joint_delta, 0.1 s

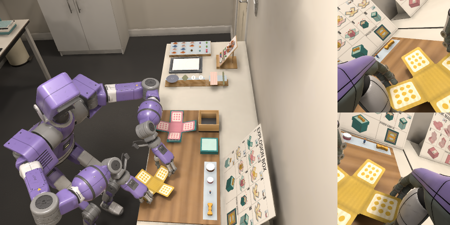R joints -52 146 76 118 51 -76 100, 521 -40 62, 1 9 -100, 100 -9 0, 51, tips 15 14 125, 24 82 126, 7 79 125, -10 40 64. L joints 107 51 -79 119 50 -72 68, 535 120 62, -1 -10 -99, -100 9 0, 52, tips 15 -13 125, 24 -81 125, 6 -80 125, -10 -41 61. Torso joints 330. Base. Camera 1066 -521 1269, -41 57 -71, 86 50 -10

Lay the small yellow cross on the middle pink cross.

R500500500500501501499498t500502500i500499500m500499500r500500499 L500500500501500499501485t500496500i500504500m500500500r500500500 B500500500
